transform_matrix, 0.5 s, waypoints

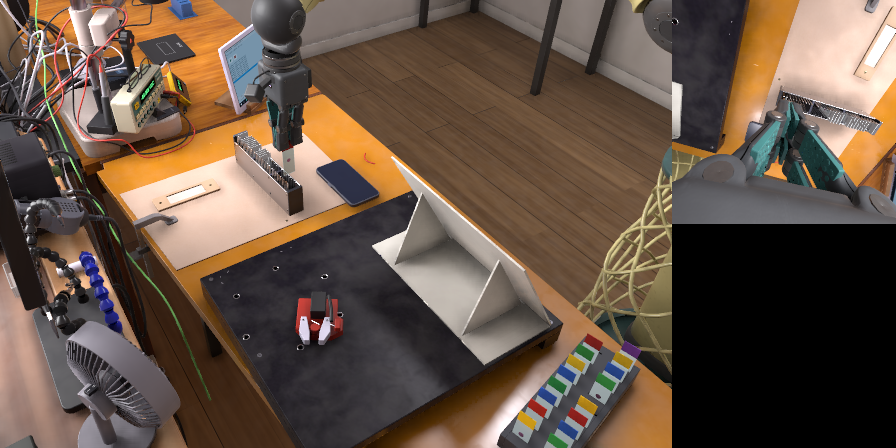R 637 -611 179, 0 0 -100, -5 -100 0, 0. Base. Camera 1157 195 824, -46 -59 -67, -78 62 -1
matrix: 0.999 -0.053 -0.001 0.637 -0.053 -0.999 0.004 -0.611 -0.001 -0.004 -1.000 0.179; gripper: 0.000
base: 0.000 0.000 0.000

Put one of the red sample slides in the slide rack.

matrix: 0.999 -0.053 0.001 0.635 -0.053 -0.999 0.005 -0.611 0.001 -0.005 -1.000 0.166
base: 0.000 0.000 0.001
